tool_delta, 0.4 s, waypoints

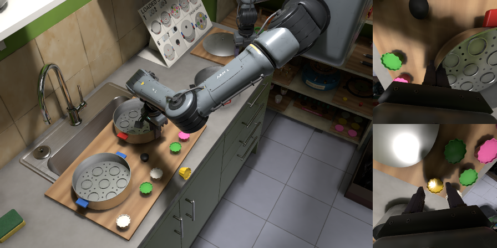R 250 1072 1394, 0 100 0, 99 0 12, 53. L -131 1091 935, 0 100 0, -73 0 69, 6. Base. Camera 1138, -1 74 67, 100 1 0

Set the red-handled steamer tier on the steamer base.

R500500500 L469493444500500510494 B500500500
